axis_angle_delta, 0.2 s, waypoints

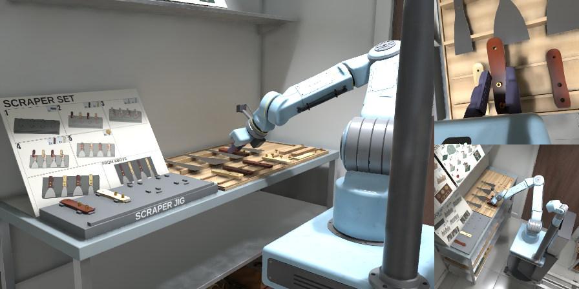R 553 -187 84, 72 0 -70, 0 -100 0, 23. Base. Camera -248 843 363, 64 -74 -20, -76 -65 0

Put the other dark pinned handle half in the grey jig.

position: 0.7 5.3 0.1; rotation: 0.45 -0.89 0.00 0.7; gripper: 0.0
base: 0.0 0.0 0.0
